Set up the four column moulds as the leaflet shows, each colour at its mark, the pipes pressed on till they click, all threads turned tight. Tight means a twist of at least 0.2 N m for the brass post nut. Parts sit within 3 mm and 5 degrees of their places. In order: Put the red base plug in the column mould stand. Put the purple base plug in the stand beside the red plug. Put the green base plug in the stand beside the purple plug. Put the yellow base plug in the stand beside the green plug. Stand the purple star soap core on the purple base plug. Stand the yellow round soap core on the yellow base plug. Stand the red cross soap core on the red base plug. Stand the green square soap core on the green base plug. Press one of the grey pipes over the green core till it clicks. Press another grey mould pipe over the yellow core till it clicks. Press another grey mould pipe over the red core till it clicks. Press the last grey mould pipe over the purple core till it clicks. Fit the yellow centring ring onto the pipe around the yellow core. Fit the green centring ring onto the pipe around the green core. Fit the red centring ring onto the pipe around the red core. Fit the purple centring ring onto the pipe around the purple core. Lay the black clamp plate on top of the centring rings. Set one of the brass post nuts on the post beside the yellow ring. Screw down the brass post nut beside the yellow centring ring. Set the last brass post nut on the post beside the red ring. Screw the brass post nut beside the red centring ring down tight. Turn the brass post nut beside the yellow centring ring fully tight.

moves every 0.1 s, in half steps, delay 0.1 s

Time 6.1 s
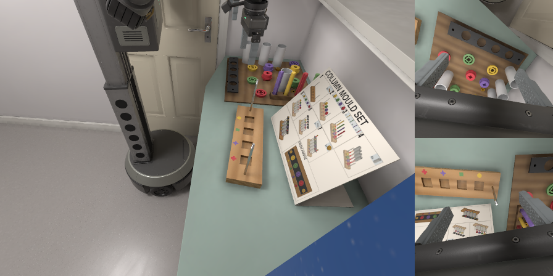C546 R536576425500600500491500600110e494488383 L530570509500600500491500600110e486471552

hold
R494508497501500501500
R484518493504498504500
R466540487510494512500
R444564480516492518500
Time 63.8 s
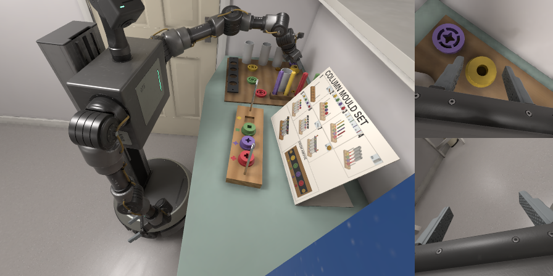C546 R404777341419537455469539587110e425695348 L635640529561577519530500405065e532581523

L501522499
L501512499
hold
hold
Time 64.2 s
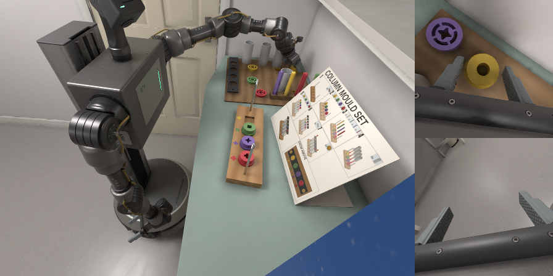C546 R404777341419537455469539587110e425695348 L635644528561577519530500405065e532583523

L499498501500500500479
hold
hold
hold
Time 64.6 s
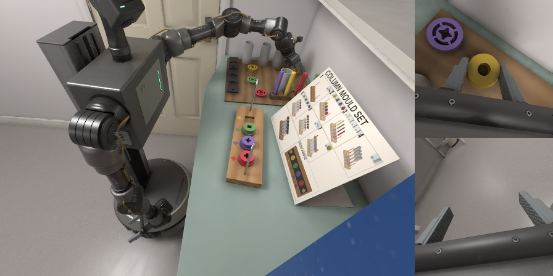C546 R404777341419537455469539587110e425695348 L635643529561577519530500405048e532583523

hold
L499500499500500500494
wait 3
L500490500
L496480496
L477474487
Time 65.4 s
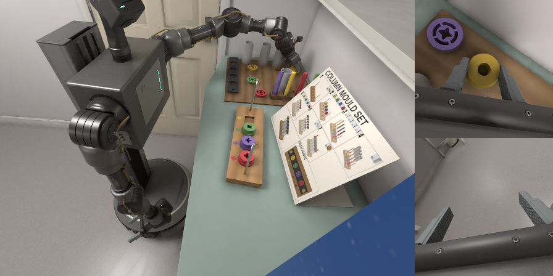C546 R404777341419537455469539587110e425695348 L635642528561577519530500405048e532582523

L451476473
L422476457500498500500
L404478445500496500500
L391480435500494500500e460470545
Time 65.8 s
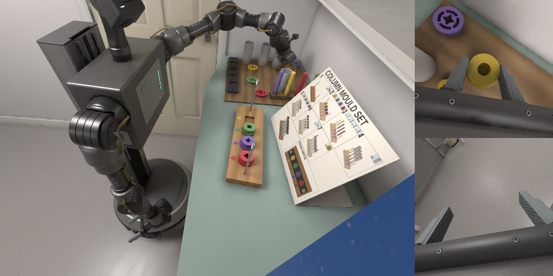C546 R404777341419537455469539587110e425695348 L621637521561577520531500405048e524576534

L386484434499494501500e468470531
L384484434499494501500e476462513
L384486434499494501500e483450495
L385488433500492503500e485424472
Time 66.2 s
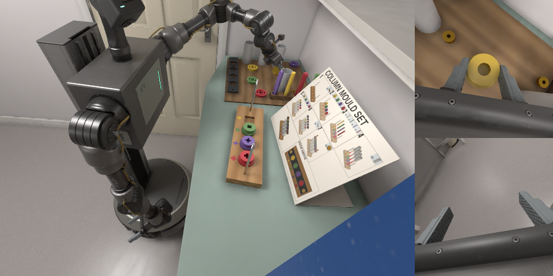C546 R404777341419537455469539587110e425695348 L595633505561576522535499406048e519569538

L386488431500492503500e489410451
L385488430500492503500e488402431
L386488428501492501500e489400410
L389490425501490501500e493408394
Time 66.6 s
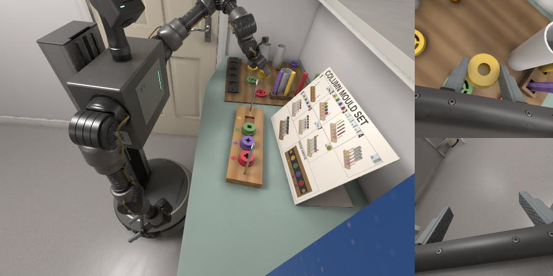C546 R404777341419537455469539587110e425695348 L572631491560576525540499408048e516550525

L393488418500490503500e489408372
L400490411500490503500e486420360
L404490407500490503500e483434352
L412492398500492503500e467440340
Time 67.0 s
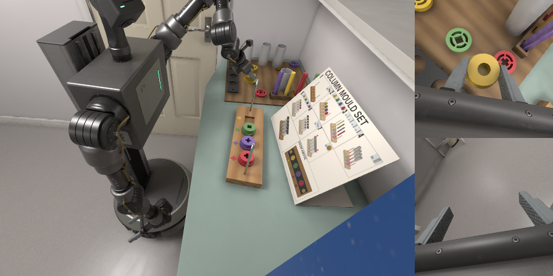C546 R404777341419537455469539587110e425695348 L554629476558577529545499411048e514534498

L423492392500492503500e453446337
L437496383501492501500e453468346
L450498376499492501500e461488364
L465500371499492501500e467502375
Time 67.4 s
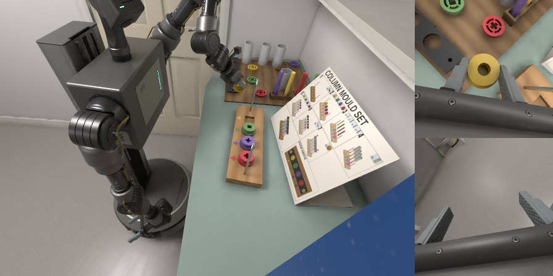C546 R404777341419537455469539587110e425695348 L541628452556577532550500413048e505526467

L481502372499494501500e471514388
L504510382500496500500
L527516396500496500500
L551524416
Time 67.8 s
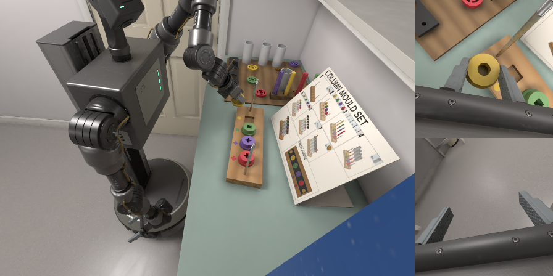C546 R404777341419537455469539587110e425695348 L540629428554577534553501415048e501531446

L563528436499498499500e531554455
L551530460499498499500e530546471
L531526479
L513514493
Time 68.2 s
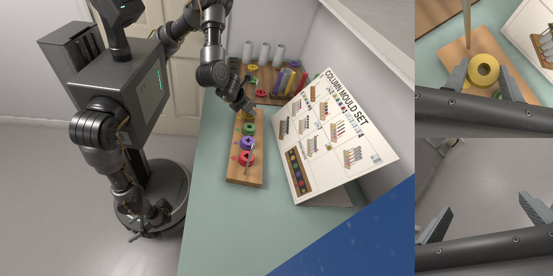C546 R404777341419537455469538587110e425695348 L550635418553577535555500416048e506540439

hold
hold
L500500503
hold
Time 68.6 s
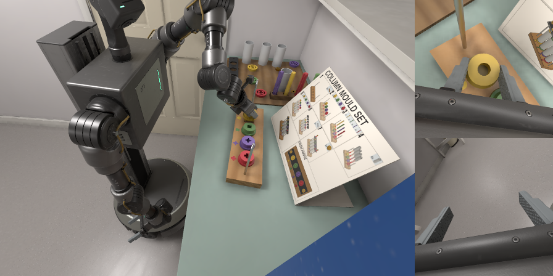C546 R404777341419537455469539587110e425695348 L551636418554577535554500416048e507541439

L501500501
L503504500500498500500
L504508501
L501510501
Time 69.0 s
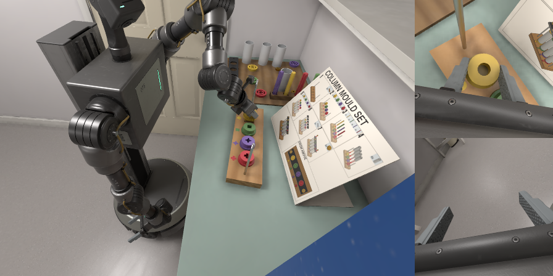C546 R404777341419537455469539587110e425695348 L551637418553577535555500417048e507542438

L500510500
L500512500
L500512500
L500512500
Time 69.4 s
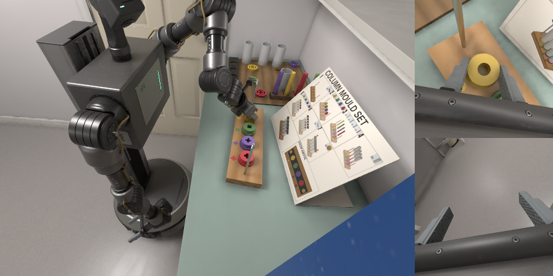C546 R404777341419537455469539587110e425695348 L551639418553577535555500417048e508543438

L500510500
L500508500
hold
hold
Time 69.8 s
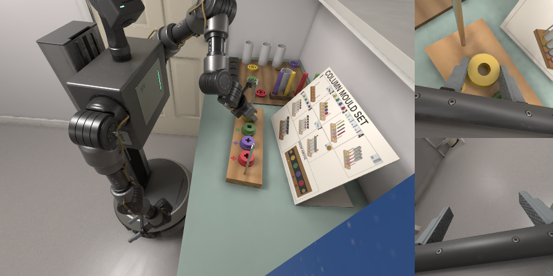C546 R404777341419537455469539587110e425695348 L551640418553577535555500417048e509544437

L500500500
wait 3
L500500500500500500510
L500500500500500500509
hold
hold
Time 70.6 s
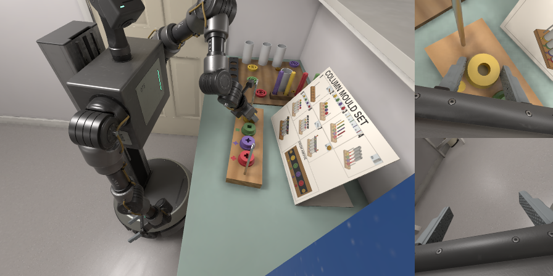C546 R404777341419537455469539587110e425695348 L551640418553577535555500417057e509544437

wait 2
L499488501
L500472500499502501500
L503446500499508501500
L508424500499516501497
L527402498499530504500
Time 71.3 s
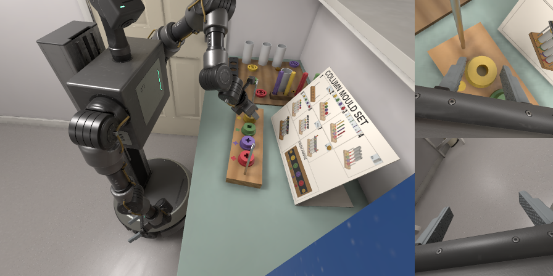C546 R404777341419537455469539587110e425695348 L552633418554578533552500415057e506538443

L548394496497544506500e480436588
L572402502497554506492
L584418513497558506488
L586434532497560506500
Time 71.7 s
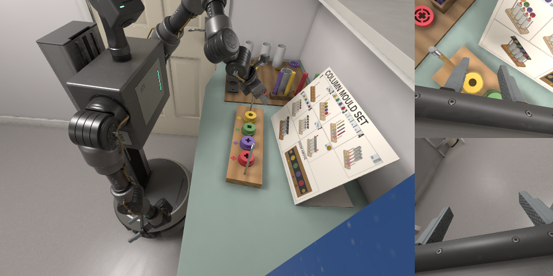C546 R404777341419537455469539587110e425695348 L563613418558580514523500403042e505527463

L574448550500560506495
L560458568500562506500e530516655
L552466579500562506497e529532662
L548482589500562506500e528550656
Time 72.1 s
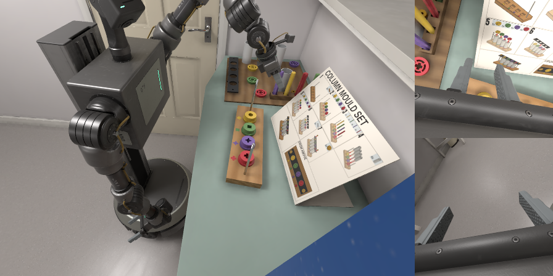C546 R404777341419537455469539587110e425695348 L577602429555583489480500402034e510530493

L544496596503562506500e520556640
L538512602503562506500e515564624
L534526607504558504500e512568607
L528538601503550503500e512568586
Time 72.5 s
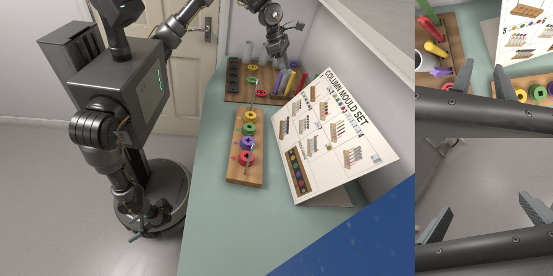C546 R404777341419537455469539587110e425695348 L586603452540585467437499422034e514542519

L524542588503540503500e510558562
L516538559503526503500e508540535
L508528532503514500500
L502514510503506500500
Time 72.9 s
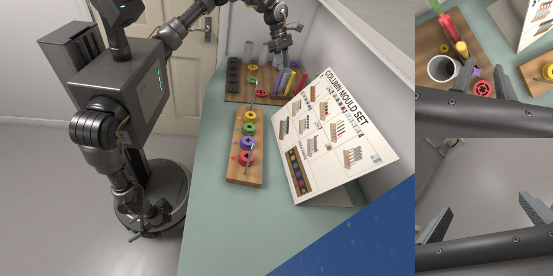C546 R404777341419536455469539587110e425695348 L590610465532586461423499436034e515551528

hold
L500500500500500500500
hold
hold
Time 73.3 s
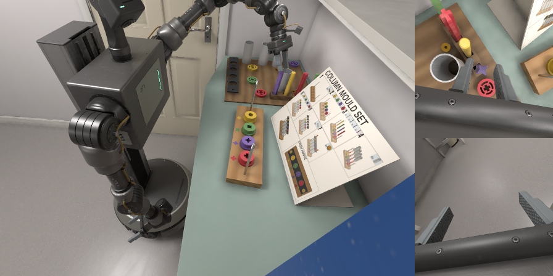C546 R404777341419537455469539587110e425695348 L590611465531587461422500437034e516552528

L500508497
L500520497
L501534499
L501540499
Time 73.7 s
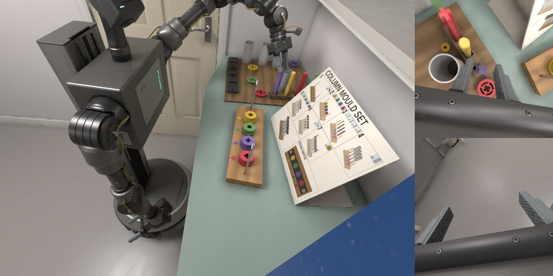C546 R404777341419537455469539587110e425695348 L590614465531587461422500437034e517553529

L501534499
L499520499
L499510499
hold
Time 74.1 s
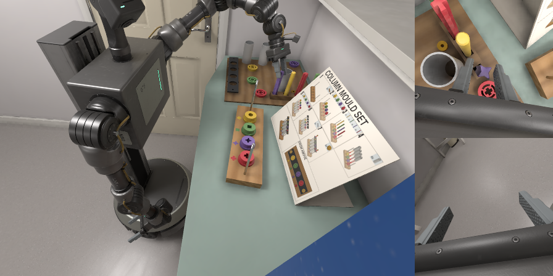C546 R404777341419537455469539587110e425695348 L590620465531587461422500437034e518556530

L500502500
L500500500500500500481
L500500500
hold
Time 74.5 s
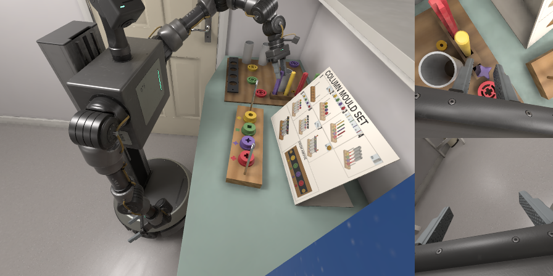C546 R404777341419537455469539587110e425695348 L590620465531587461422500437017e518556530

hold
L500500500500500500496
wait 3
L500486500
L500472500
L499458499
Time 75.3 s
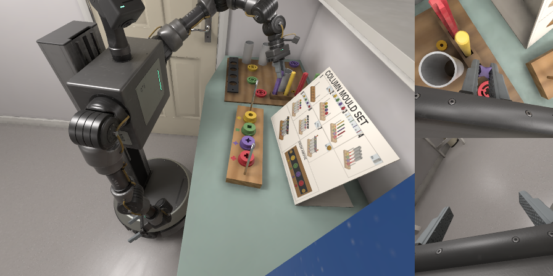C546 R404777341419537455469539587110e425695348 L591619465531587461422499437016e517555529

L496454496
L488456478
L477466454500502500500
L462470423
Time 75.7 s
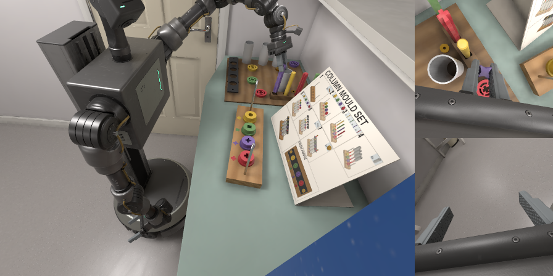C546 R404777341419537455469539587110e425695348 L589610462531587461422500437016e516551527

L450470401500504500500e500466456
L445470390
L442472384500504500500
L439476384500504500500
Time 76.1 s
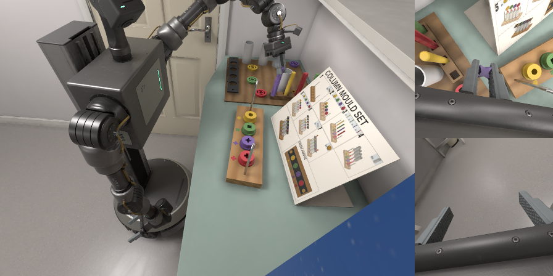C546 R404777341419537455469539587110e425695348 L579604442530587460421500439016e517544516

L437480389500504500500
L432484392500506500500
L425490393e497472431
L426496392500504500500e496474425
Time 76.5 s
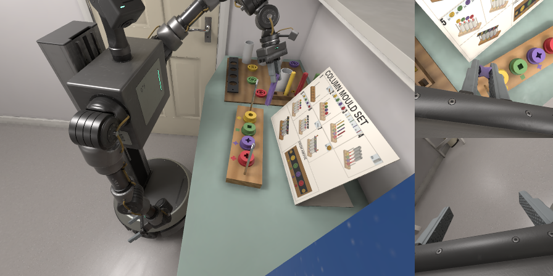C546 R404777341419537455469539587110e425695348 L566601419529587460419500442016e517538502

L432502389500504500500e499480417
L436508384499506501500e502488408
L443512386e497492404
L449514397500504500500
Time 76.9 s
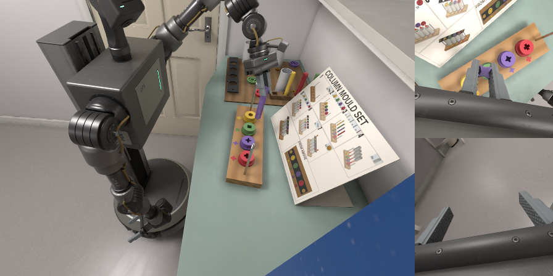C546 R404777341419537455469539587110e425695348 L550602394528587459417500444016e517535483

L456516409
L470518439
L483516465
L494510489
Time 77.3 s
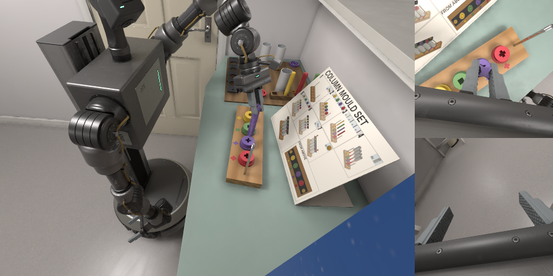C546 R404777341419537455469538587110e425695348 L544605380528587459416500445016e516536470

L500504497
hold
L500500500
hold
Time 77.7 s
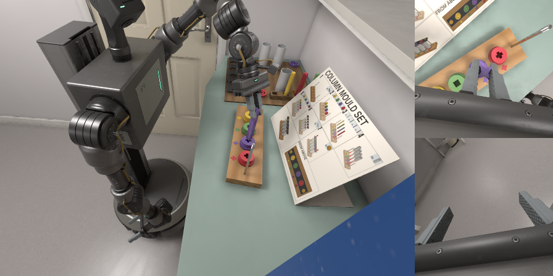C546 R404777341419537455469539587110e425695348 L543606379527587459416500445016e516536469

L499502501
L500504500497500500500
L500508500
L500510500
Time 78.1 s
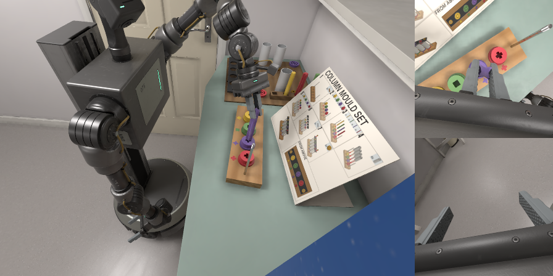C546 R404777341419537455469539587110e425695348 L543607379527586458416500445016e517537470

L500510500
L500508500
L500510500
L500510500
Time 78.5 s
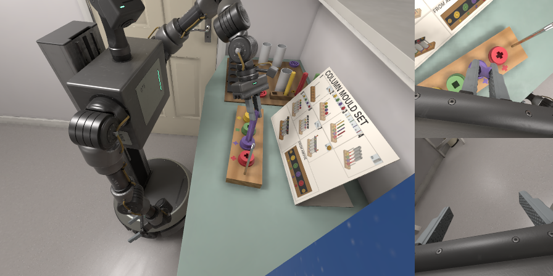C546 R404777341419537455469539587110e425695348 L543609379527586458416500445016e518538470

L500510500
L500510500
L500510500
L500510500
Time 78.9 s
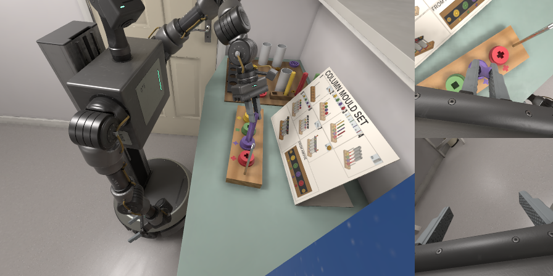C546 R404777341419537455469539587110e425695348 L543611379527586458416499445016e519539470

L500510500
L500508500
hold
hold
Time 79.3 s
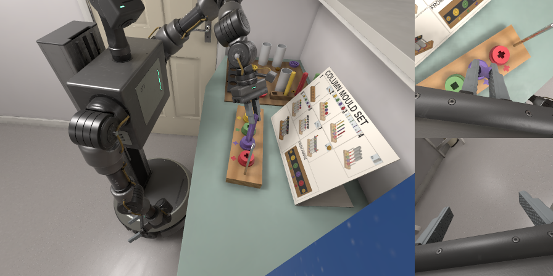C546 R404777341419537455469539587110e425695348 L543612379528586457416500445016e519540469

L500500500
hold
hold
L500500500
L500500500500500500510
L500500500500500500509
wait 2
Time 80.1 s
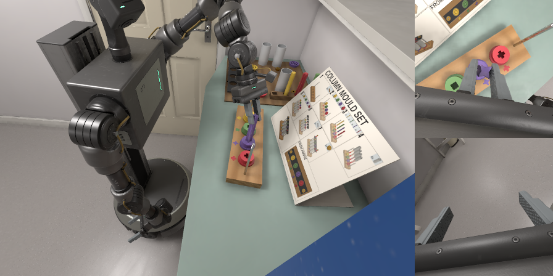C546 R404777341419537455469539587110e425695348 L543612379527586458416500445026e519540469

hold
hold
hold
L500488500501498501500
